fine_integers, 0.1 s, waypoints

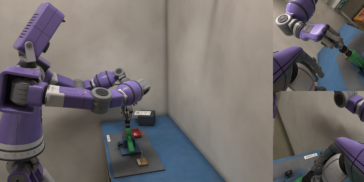R 490 36 197, 0 0 -100, -57 82 0, 8, tips 15 34 124, 24 56 126, 7 58 125, -10 41 66. L 565 165 235, 31 -29 -91, 1 95 -30, 18, tips 15 -30 125, 24 -63 125, 6 -63 125, -10 -40 66. Base. Camera 208 -1286 771, 24 93 -29, 96 -26 -4
49001,3622,19697,-9372,29941,25,763,1527,3402,12442,2440,5560,12555,659,5770,12522,-989,4050,6613,56473,16510,23504,-558,27974,-4292,1817,1511,-3011,12453,2366,-6310,12532,584,-6344,12533,-984,-4021,6587,0,0,0

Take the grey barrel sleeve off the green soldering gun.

48993,3637,19691,-9509,29906,30,0,1528,3957,12346,2340,5516,12512,659,5466,12478,-989,4048,6586,56534,16548,23578,-776,27972,-4355,1789,1524,-3016,12454,2395,-6274,12555,583,-6359,12539,-987,-4020,6596,5,8,-2
